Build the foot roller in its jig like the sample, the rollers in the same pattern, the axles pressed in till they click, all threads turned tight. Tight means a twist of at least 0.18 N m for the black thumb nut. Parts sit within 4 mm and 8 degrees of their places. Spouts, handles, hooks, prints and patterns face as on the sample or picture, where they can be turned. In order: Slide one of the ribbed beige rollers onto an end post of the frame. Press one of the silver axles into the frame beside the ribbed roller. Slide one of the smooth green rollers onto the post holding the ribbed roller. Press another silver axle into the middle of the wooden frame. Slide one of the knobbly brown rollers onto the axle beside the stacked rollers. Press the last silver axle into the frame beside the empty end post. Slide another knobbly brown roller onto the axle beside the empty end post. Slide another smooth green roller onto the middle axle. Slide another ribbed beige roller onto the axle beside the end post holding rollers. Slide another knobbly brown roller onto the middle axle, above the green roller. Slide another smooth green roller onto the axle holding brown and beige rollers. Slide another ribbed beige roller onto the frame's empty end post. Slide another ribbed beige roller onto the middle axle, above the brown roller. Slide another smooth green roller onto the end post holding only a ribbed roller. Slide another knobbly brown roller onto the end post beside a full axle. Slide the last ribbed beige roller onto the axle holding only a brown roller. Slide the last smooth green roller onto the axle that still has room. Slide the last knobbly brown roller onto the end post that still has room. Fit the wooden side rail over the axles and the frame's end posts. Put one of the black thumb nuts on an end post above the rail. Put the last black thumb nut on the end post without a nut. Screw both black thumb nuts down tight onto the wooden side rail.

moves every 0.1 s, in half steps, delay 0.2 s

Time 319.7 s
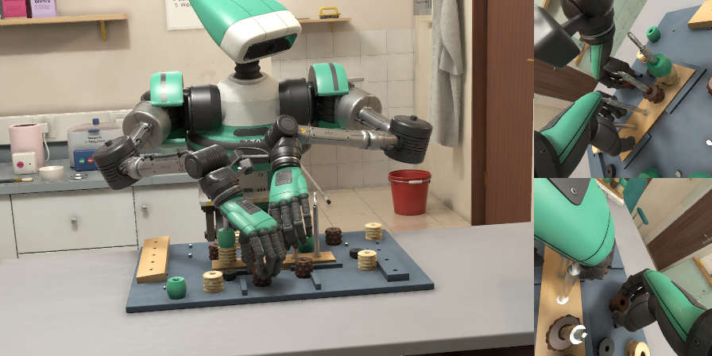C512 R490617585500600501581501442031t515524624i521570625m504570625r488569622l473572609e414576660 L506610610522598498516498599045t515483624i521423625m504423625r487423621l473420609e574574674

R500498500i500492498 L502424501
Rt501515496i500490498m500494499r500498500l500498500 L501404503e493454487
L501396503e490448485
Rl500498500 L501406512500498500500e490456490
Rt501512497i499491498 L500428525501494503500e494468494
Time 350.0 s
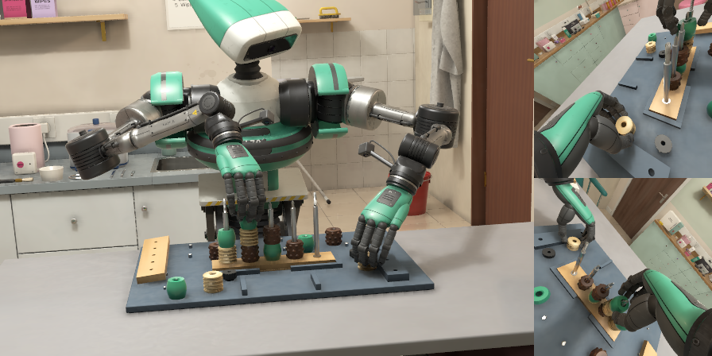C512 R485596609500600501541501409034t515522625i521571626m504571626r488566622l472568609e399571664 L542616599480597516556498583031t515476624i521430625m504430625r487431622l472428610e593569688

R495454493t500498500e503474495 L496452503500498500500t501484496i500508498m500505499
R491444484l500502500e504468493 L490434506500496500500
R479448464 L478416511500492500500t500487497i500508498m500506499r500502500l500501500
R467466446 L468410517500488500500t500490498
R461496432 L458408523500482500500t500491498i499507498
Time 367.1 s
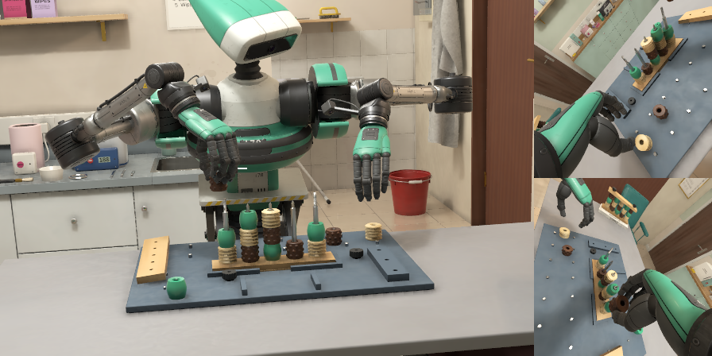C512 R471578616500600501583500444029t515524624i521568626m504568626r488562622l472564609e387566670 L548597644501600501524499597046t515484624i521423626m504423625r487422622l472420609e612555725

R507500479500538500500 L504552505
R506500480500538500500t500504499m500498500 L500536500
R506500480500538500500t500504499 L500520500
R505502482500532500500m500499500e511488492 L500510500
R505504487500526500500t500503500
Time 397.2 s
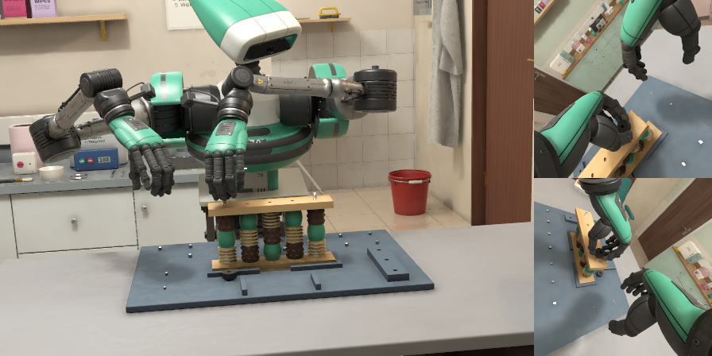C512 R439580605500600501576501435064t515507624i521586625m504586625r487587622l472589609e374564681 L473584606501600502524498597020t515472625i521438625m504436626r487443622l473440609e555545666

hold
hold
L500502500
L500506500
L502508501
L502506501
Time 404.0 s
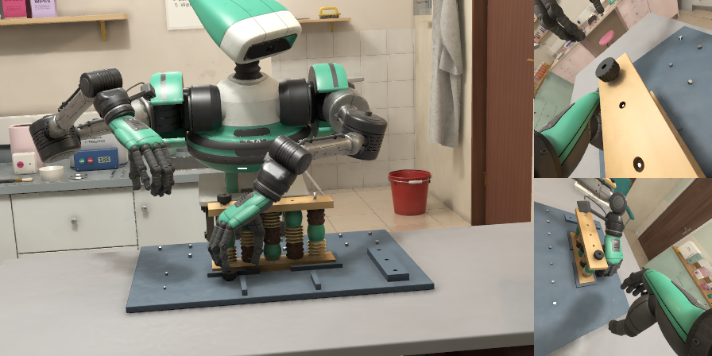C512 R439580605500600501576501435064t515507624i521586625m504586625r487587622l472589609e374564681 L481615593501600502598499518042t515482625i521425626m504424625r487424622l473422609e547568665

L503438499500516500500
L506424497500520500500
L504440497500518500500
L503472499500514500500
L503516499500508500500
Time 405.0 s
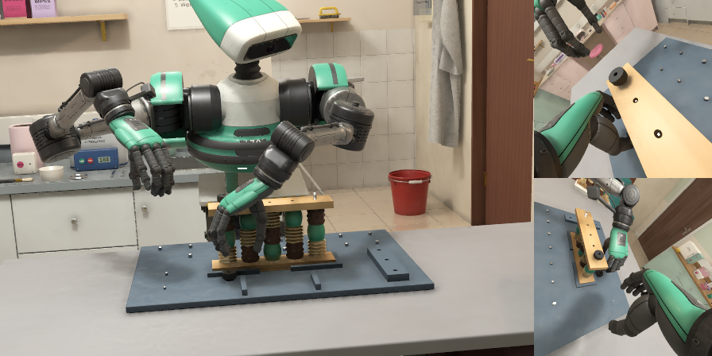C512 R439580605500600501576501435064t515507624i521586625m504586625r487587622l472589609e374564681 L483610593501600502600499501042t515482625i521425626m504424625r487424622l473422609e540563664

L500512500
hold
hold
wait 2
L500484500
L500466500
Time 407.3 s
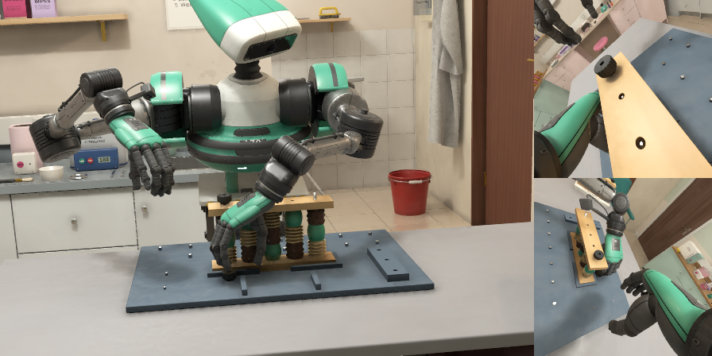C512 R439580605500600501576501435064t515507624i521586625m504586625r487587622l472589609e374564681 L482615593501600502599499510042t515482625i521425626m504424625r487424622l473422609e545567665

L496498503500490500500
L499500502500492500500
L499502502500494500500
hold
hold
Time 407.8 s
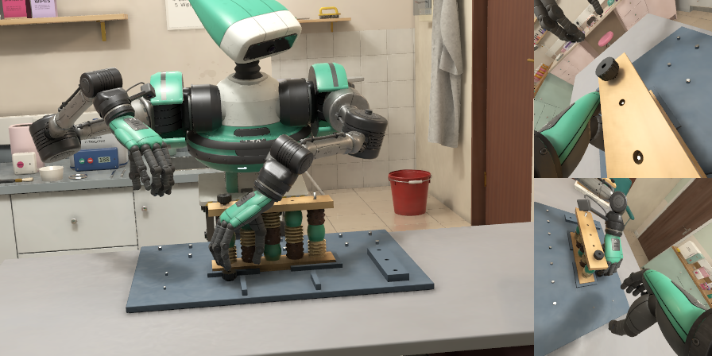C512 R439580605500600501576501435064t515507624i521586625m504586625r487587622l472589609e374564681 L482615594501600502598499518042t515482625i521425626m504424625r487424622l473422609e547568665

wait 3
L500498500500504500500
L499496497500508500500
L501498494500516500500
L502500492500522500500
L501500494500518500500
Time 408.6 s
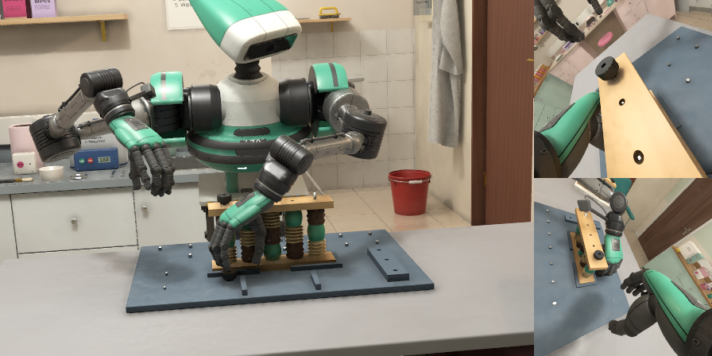C512 R439580605500600501576501435064t515507624i521586625m504586625r487587622l472589609e374564681 L482615593501600502599499516042t515482625i521425626m504424625r487424622l473422609e546568665

L500500496500512500500
L501500498500508500500
hold
hold
hold
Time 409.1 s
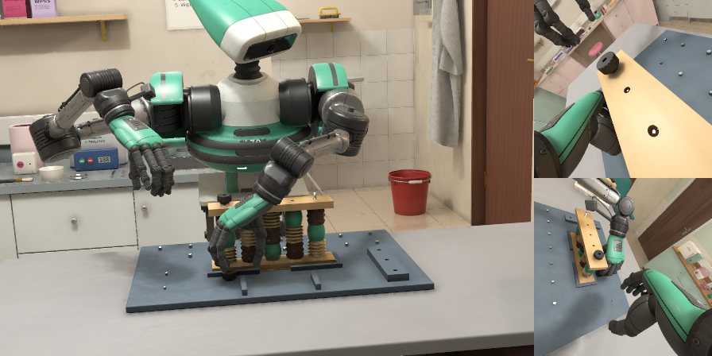C512 R439580605500600501576501435064t515507624i521586625m504586625r487587622l472589609e374564681 L482615592501600502600499501042t515482625i521425626m504424625r487424622l473422609e537565664

hold
Lt500493500i500506500m500506500r500506500l500505500
L502500501t500489500i500511500m500512500r500511500l500511500
Lt500495499i500502499m500501499r500506500l500506500
L500500500t500490498i500505499m500502499r500506500l500506500
L500500500t500497500i500504500m500504500
L500498500t500498500i500503500m500503500
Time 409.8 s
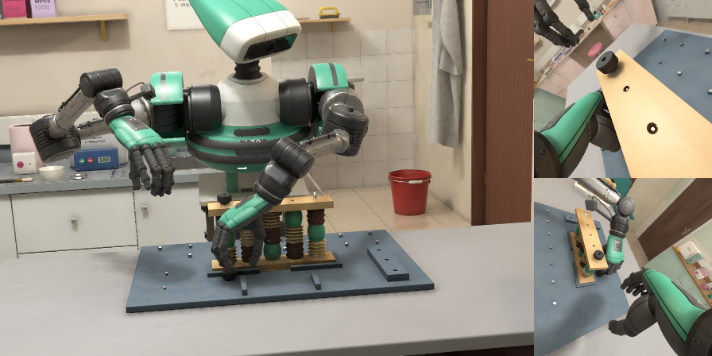C512 R439580605500600501576501435064t515507624i521586625m504586625r487587622l472589609e374564681 L482615592501600502600499501027t515473624i521432625m504431625r487433622l473431609e537565664

L502488501500498500500t501492498i500505499m500504499
L503474504t500502500i500499500m500499500
L509452505500494500500t500497499i500502500m500501500
L514434508500490500500t499504502i500499501m500501501
L519416510500488500500t500499500i500501500m500501500e552470500
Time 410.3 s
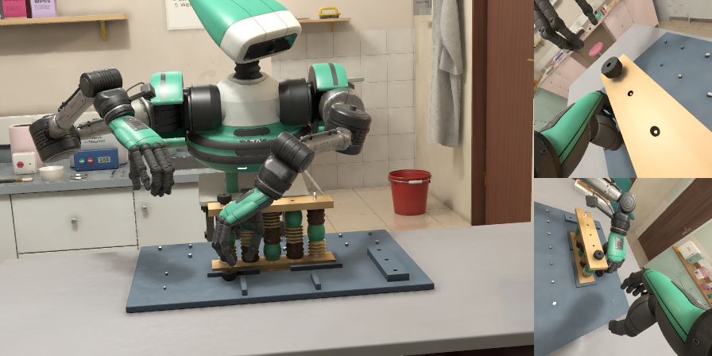C512 R439580605500600501576501435064t515507624i521586625m504586625r487587622l472589609e374564681 L483611592501600502600499503017t516468623i521436625m504434625r487436622l473434609e538565664

L525410513500484500500t501492498i500504499m500502499e557464503
L530416516500478500500t500502500i500499500m500501500
L534430518500476500500
L541448522500472500500
L546466524500468500500
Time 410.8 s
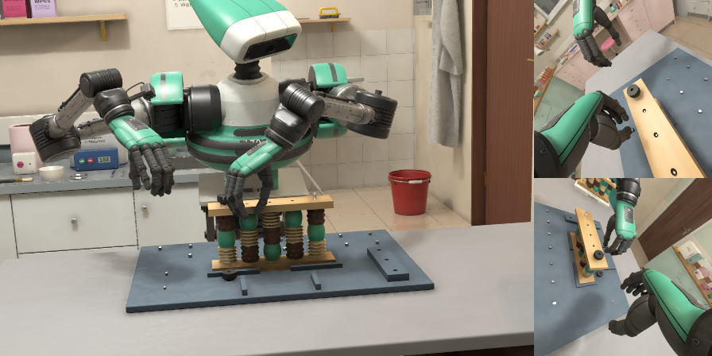C512 R439580605500600501576501435064t515507624i521586625m504586625r487587622l472589609e374564681 L489589595501600501598499519014t516466623i521438625m504436625r487436622l473434609e553558665

L550480525501466498500
L550486525501466498500e570490530
L549488526500464500500
L551490527500464500500
L552490525500466500500
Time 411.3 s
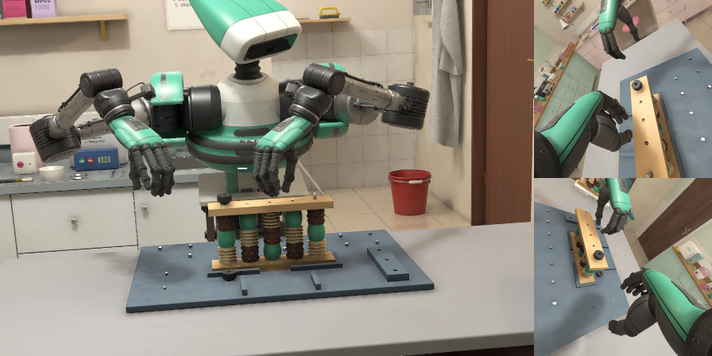C512 R439580605500600501576501435064t515507624i521586625m504586625r487587622l472589609e374564681 L502582602501600501588498548019t515470624i521436625m504436625r487436622l473434609e572555671

L550490525500466500500
L545490522501468498500
L536492517501474498500
L525494513500482500500
L516496508500490500500
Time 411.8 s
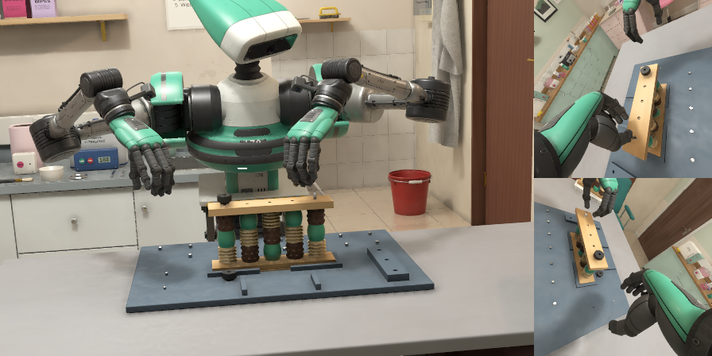C512 R439580605500600501576501435064t515507624i521586625m504586625r487587622l472589609e374564681 L515579609501600501569498573019t515470624i521436625m504436625r487436622l473434609e587553681

L507498504
hold
hold
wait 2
L492500498500502500500t500507500i500494500m500493500r500493500l500493500
L481502492500508500500t500512500i500489500m500488500r500488500l500489500
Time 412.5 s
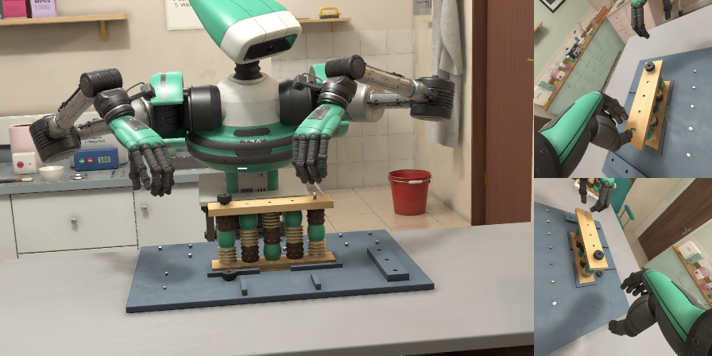C512 R439580605500600501576501435064t515507624i521586625m504586625r487587622l472589609e374564681 L518579610501600501564498577019t515470624i521436625m504436625r487436622l473434609e590553684

L465506486502516501500m500490500l500490500e472496476
L450508480502524501500
L436510475500530500500
L427514470500534500500
L424512469499538502500
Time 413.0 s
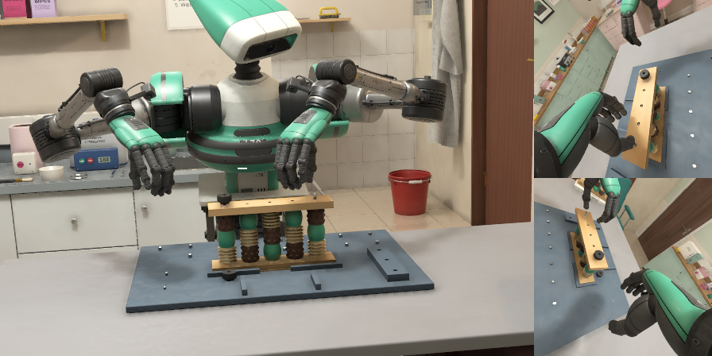C512 R439580605500600501576501435064t515507624i521586625m504586625r487587622l472589609e374564681 L509580606501600502574498567042t515482624i521425625m504425625r487424622l473422610e585553679

L424512469499538502500
L426518469500536500500
L429526471500534500500
L439540474499530502500
L449558477499524502500
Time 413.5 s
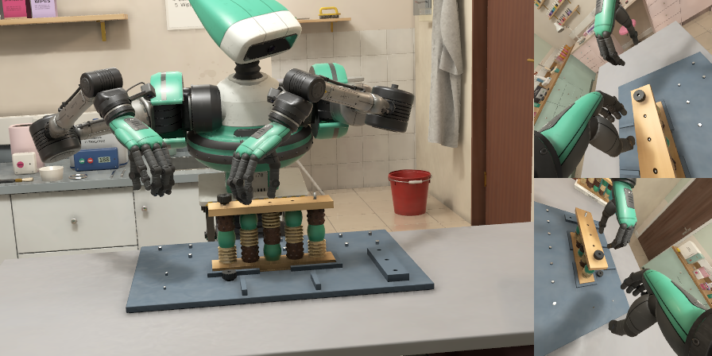C512 R439580605500600501576501435064t515507624i521586625m504586625r487587622l472589609e374564681 L488585597502600503593498538042t515482624i521425625m504425625r487424622l473422610e563555667

L461578484499518502500e443524492
L473590488497514501500
L482586491497510501500
L488572493
L493550496500502500500
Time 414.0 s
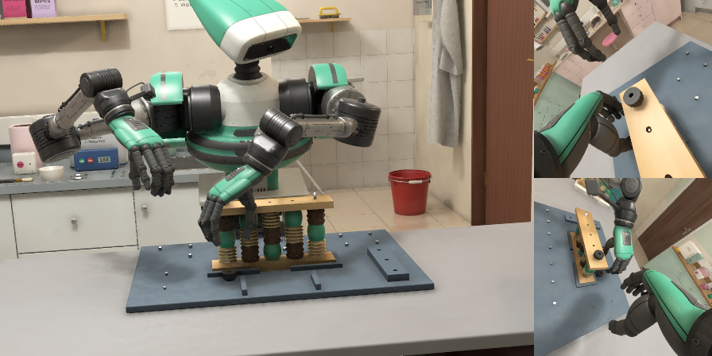C512 R439580605500600501576501435064t515507624i521586625m504586625r487587622l472589609e374564681 L477605592501600502598499519042t515482624i521425625m504425625r487424622l473422610e544561664

L496530500500502500500
L500512500
hold
L500500500
hold
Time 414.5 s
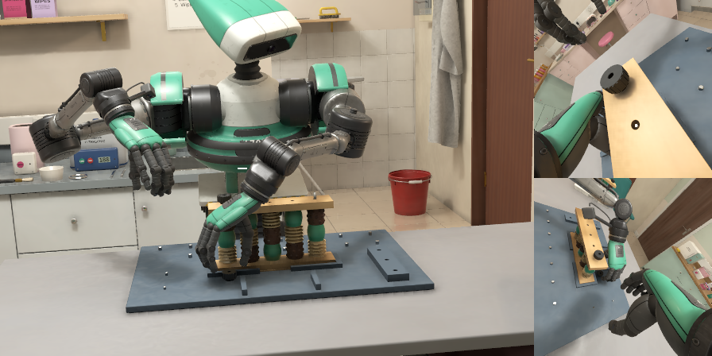C512 R439580605500600501576501435064t515507624i521586625m504586625r487587622l472589609e374564681 L476615592501600502599499517042t515482624i521425625m504425625r487424622l473422610e539567664

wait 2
L501504503
L501508503
L499516502
L500520500
L500516500
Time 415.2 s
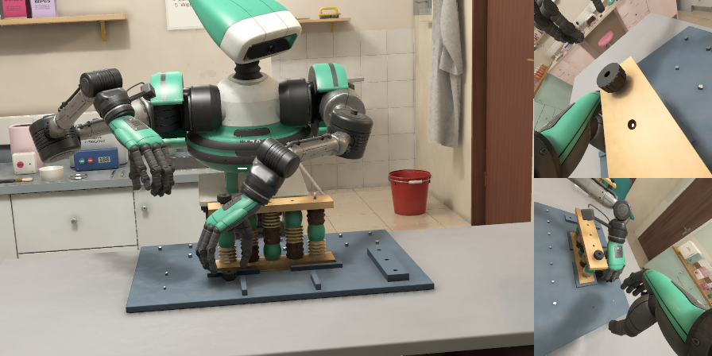C512 R439580605500600501576501435064t515507624i521586625m504586625r487587622l472589609e374564681 L476616592501600502599499517042t515482624i521425625m504425625r487424622l473422610e539567664

L500510500
L499504502
hold
hold
L500500500
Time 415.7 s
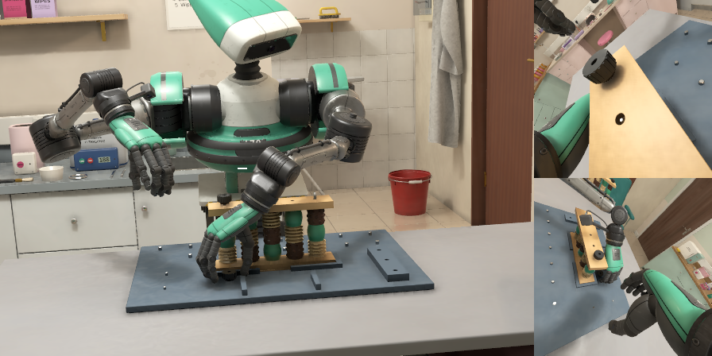C512 R439580605500600501576501435064t515507624i521586625m504586625r487587622l472589609e374564681 L476620592501600502599499517042t515482624i521425625m504425625r487424622l473422610e539569665

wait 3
Lt500495500i500505500m500505500r500506500l500504500
L500500500t500489500i500511500m500511500r500512500l500510500
Lt500498500i500501500m500501500r500506500l500506500
Lt500493499i500503499m500501499r500504500l500506500
Lt500498500i500504500m500504500r500503500
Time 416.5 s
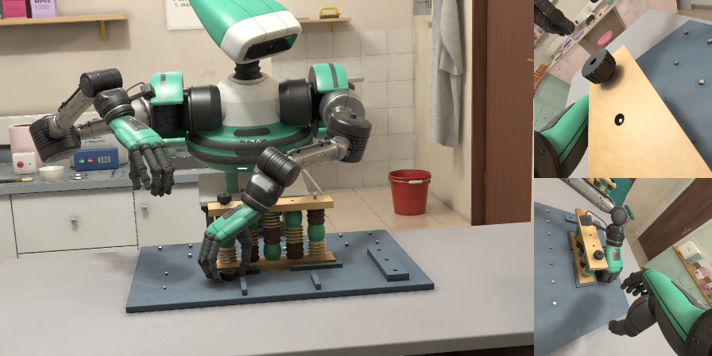C512 R439580605500600501576501435064t515507624i521586625m504586625r487587622l472589609e374564681 L476620592501600502599499517028t515475624i521432625m504432625r487432622l472429610e538569665

L502498501i500504500m500504500l500503500
L502486501t500498501i500503501m500504501
L502470501t500499500i500499500m499500500
L504448502500498500500t500494499i500504499m500502499
L507428504500496500500t501487497i500508498m500505499e524466497
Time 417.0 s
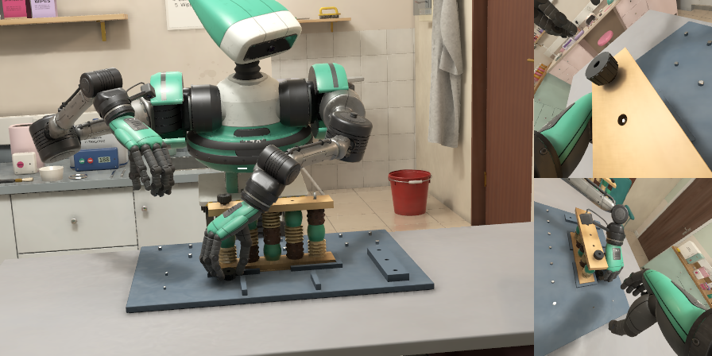C512 R439580605500600501576501435064t515507624i521586625m504586625r487587622l472589609e374564681 L476618592501600502599499517023t515473624i521435626m504434626r487436622l472433610e539569665

L516408508500492500500t501484495i500510497m501506498e536456496
L526400511500488500500t500502501i500498501m500499501e546456499
L537404515500484500500t499509503m500497501
L548418521501478498500t499510503
L542446518501480498500
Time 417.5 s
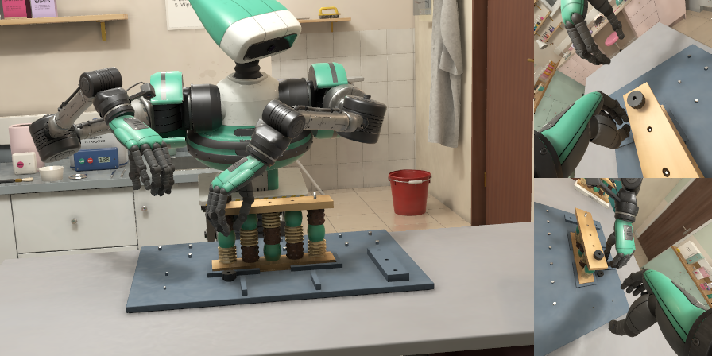C512 R439580605500600501576501435064t515507624i521586625m504586625r487587622l472589609e374564681 L480596594501600501597499524009t516463622i521440624m504438625r487436622l472433610e547560664

L522478510500490500500
L504498502
hold
L498498499t500505500i500495500m500496500r500495500l500496500
L496494500500502500500t500510500i500490500m500490500r500490500l500491500
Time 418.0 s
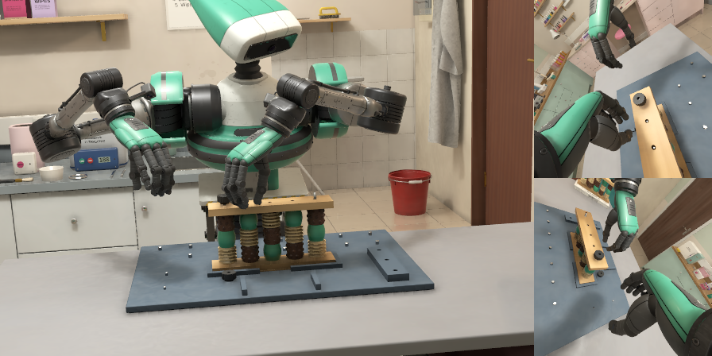C512 R439580605500600501576501435064t515507624i521586625m504586625r487587622l472589609e374564681 L487586597501600502594498535018t515470624i521437625m504436625r487436622l472433610e558556666

L490498497500506500500t500510500i500490500r500490500l500491500
L481512492500508500500m500494500
L476530490500510500500
L471550487500514500500
L471568487500514500500
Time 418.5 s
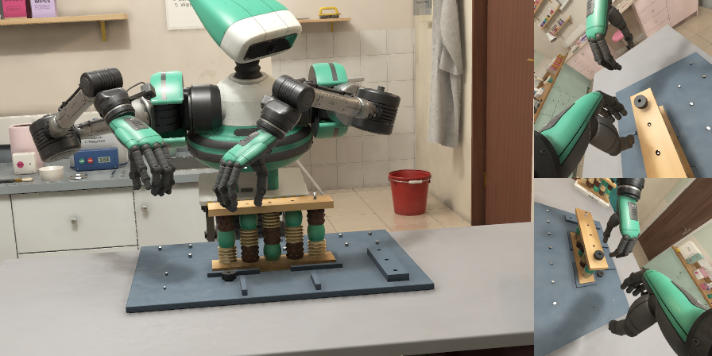C512 R439580605500600501576501435064t515507624i521586625m504586625r487587622l472589609e374564681 L484588595501600502595498531039t515480624i521426625m504426625r487425622l472424610e554556665

L474582489500512500500
L478584490500510500500
L481572492500508500500
L488556493499506502500
L493536496497504501500
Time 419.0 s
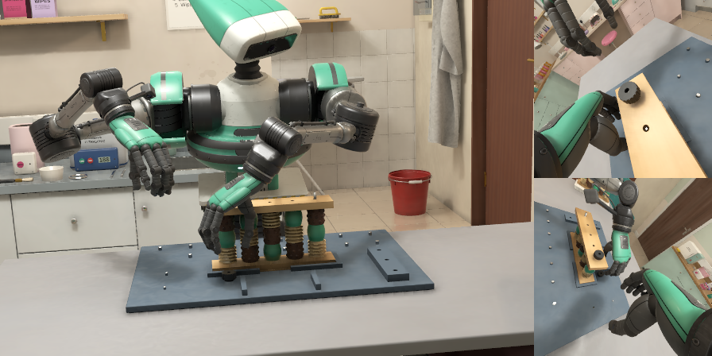C512 R439580605500600501576501435064t515507624i521586625m504586625r487587622l472589609e374564681 L477608592501600502598498519040t515481624i521425625m504426625r487425622l472423610e542564664

L498520499
L500506500
L500502500
hold
hold
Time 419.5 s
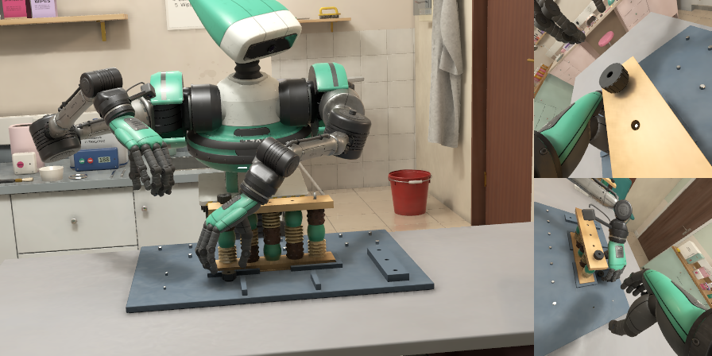C512 R439580605500600501576501435064t515507624i521586625m504586625r487587622l472589609e374564681 L475615591501600501599498517040t515481624i521425625m504426625r487425622l472423610e538567665

hold
hold
hold
L502498501
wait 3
L499508502
L501516503
L501520503
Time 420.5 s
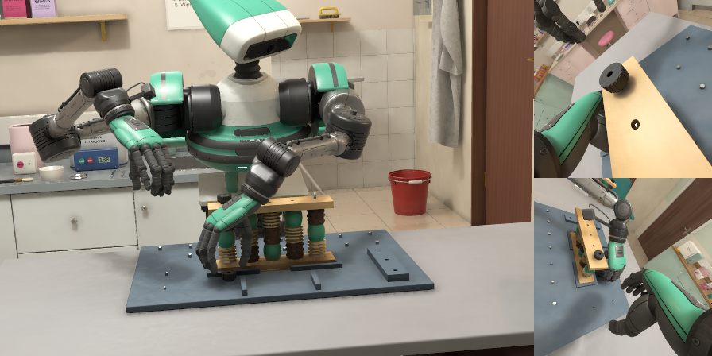C512 R439580605500600501576501435064t515507624i521586625m504586625r487587622l472589609e374564681 L476615591501600501598498517040t515481624i521425625m504426625r487425622l472423610e538567665

L500516500
L498510499
hold
hold
hold
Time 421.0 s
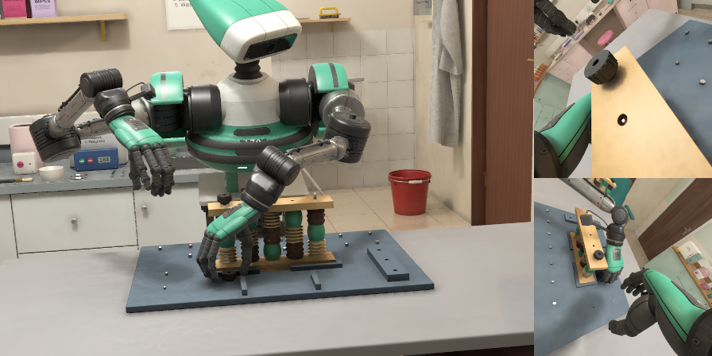C512 R439580605500600501576501435064t515507624i521586625m504586625r487587622l472589609e374564681 L476620591501600502599498517040t515481624i521425625m504426625r487425622l472423610e538569665

hold
L502500501t500494500i500506500m500506500r500506500l500504500
Lt500489500i500512500m500511500r500512500l500510500
Lt500496500i500502500m500501500r500506500l500506500
Lt501491498i500504499m500502499r500505499l500506500
Lt500498500i500504500m500504500r500503499
Lt500498500i500505500m500505500r500503500
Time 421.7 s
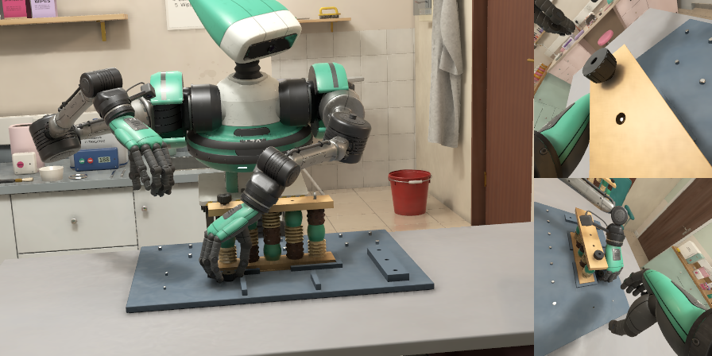C512 R439580605500600501576501435064t515507624i521586625m504586625r487587622l472589609e374564681 L476620591501600501598498517025t515473624i521434626m504433625r487434622l472431610e538569665

Lt500503501i500500499m500501500l500502499
Lt501496499i500501499m500498500r500502500l500503499
Lt501490497i500503499m500500499
Lt501488497i500506499m500503499r500503500l500502500
Lt500494499m500503499
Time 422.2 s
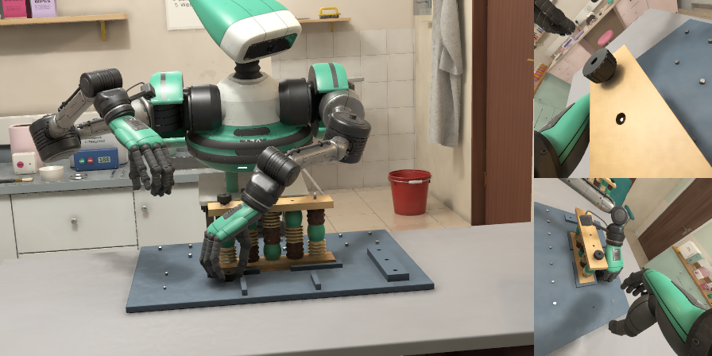C512 R439580605500600501576501435064t515507624i521586625m504586625r487587622l472589609e374564681 L476620591501600501598498517022t515472624i521435625m504434625r487437622l472435609e538569665

Lt500493498i499507498m500504499
Lt500492498
L500488500t501490497i499507498l500501500
L502472501e506480497
L507448504500498500500
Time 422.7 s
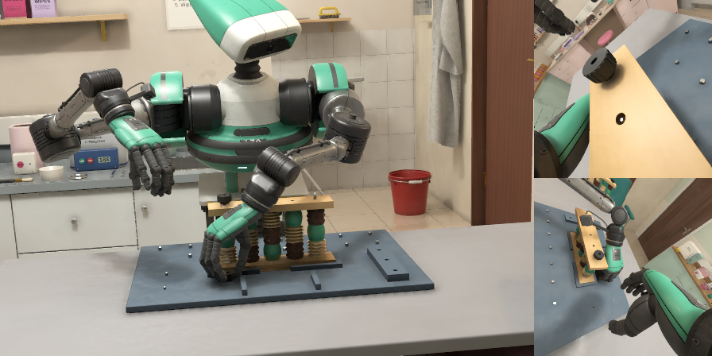C512 R439580605500600501576501435064t515507624i521586625m504586625r487587622l472589609e374564681 L476620591501600501598498517019t515469624i521436625m504435625r487440622l472437609e538569665

L512428507500494500500t501490497m500504499
L520412509500490500500t501489497i500508498
L527402512503486499500r500501500
L536404517503482499500t501488497i500509498
L544414519500478500500t501486496i500509497m501505498e568464509
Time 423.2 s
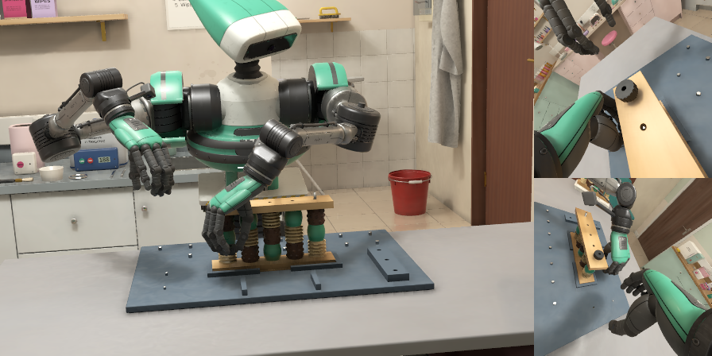C512 R439580605500600501576501435064t515507624i521586625m504586625r487587622l472589609e374564681 L478605592501600501598498521018t515469623i521436625m503435625r487440622l472438609e545563664

L556434523500474500500e581470518
L565454528500470500500i499510497l500501500
L572472531501466498500
L575482533501464498500
L577486534500464500500
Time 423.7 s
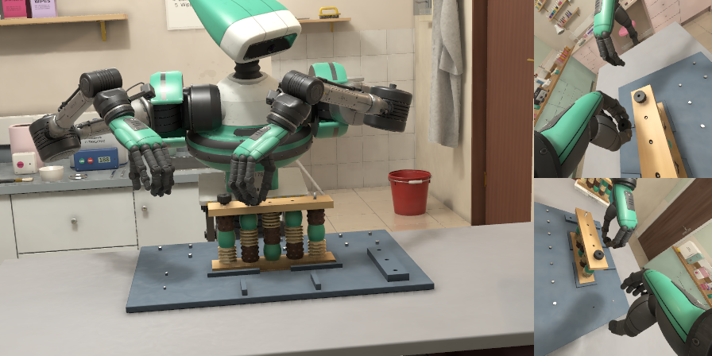C512 R439580605500600501576501435064t515507624i521586625m504586625r487587622l472589609e374564681 L491584598501600501590499543018t515469624i521437625m504435625r487441622l472439609e564555668

L575488533500464500500
L568490529501468498500e562488545
L558490524501472498500
L541492517502480501500
L526494511502488501500
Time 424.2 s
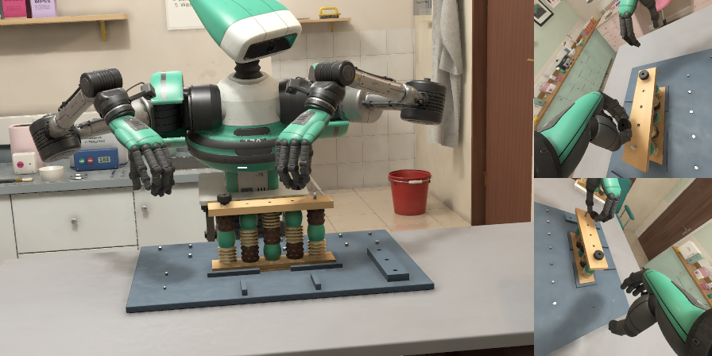C512 R439580605500600501576501435064t515507624i521586625m504586625r487587622l472589609e374564681 L511580607501600501571498570018t515469624i521437625m504435625r487441622l472439609e585553680

L512498504501494498500
L504498502
hold
hold
hold
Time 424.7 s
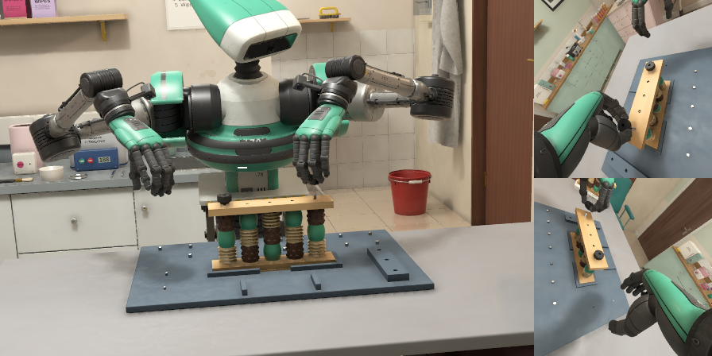C512 R439580605500600501576501435064t515507624i521586625m504586625r487587622l472589609e374564681 L518579610501600502563498578018t515469624i521437625m504435625r487441622l472439609e590552684

L500506500
L501512503
L501514503
L501514503
L499512502
L499510502
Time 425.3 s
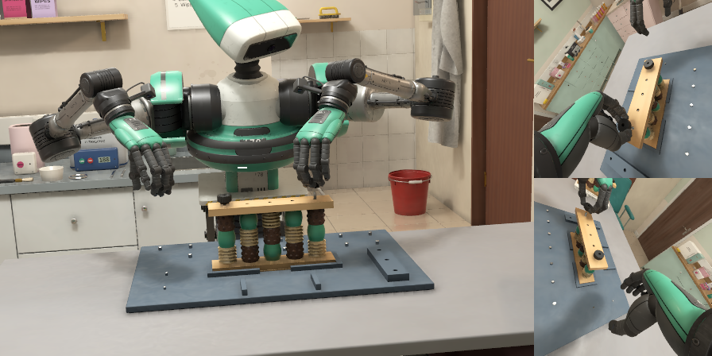C512 R439580605500600501576501435064t515507624i521586625m504586625r487587622l472589609e374564681 L518581610501600502563498578018t515469624i521437625m504435625r487441622l472439609e591553684

L499508502
L500506500
hold
hold
L499500502
